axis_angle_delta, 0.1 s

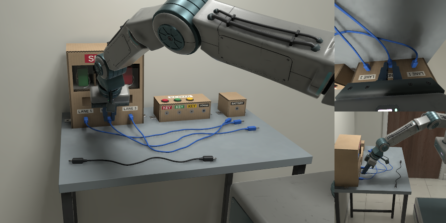R 744 361 44, 50 -1 -87, 0 100 -1, 12. Camera -286 460 441, 90 -26 -34, -26 -96 3

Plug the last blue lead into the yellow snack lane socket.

position: 0.4 0.0 0.0; rotation: 0.81 -0.58 0.03 0.5; gripper: 0.0
